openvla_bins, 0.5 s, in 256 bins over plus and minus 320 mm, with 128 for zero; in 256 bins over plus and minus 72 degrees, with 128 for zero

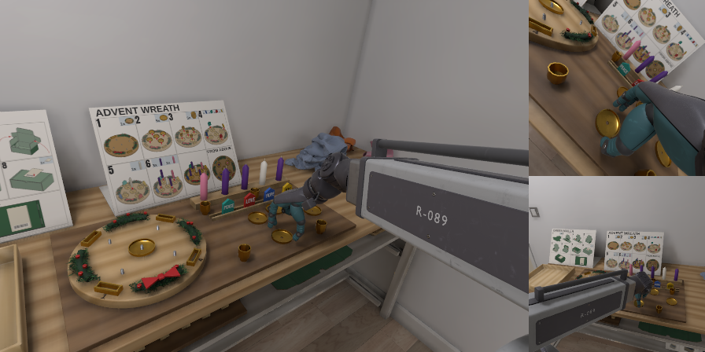R 51 136 769, -10 89 44, -74 -36 56, 61, tips 15 9 122, 24 85 123, 7 86 123, -9 31 78, -18 32 70. Base. Camera 493, 10 -90 -43

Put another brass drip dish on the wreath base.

127 131 129 128 128 128 169 128 128 128 128 128 128 128 128 128 128 128 128 128 128 128 128 128 128
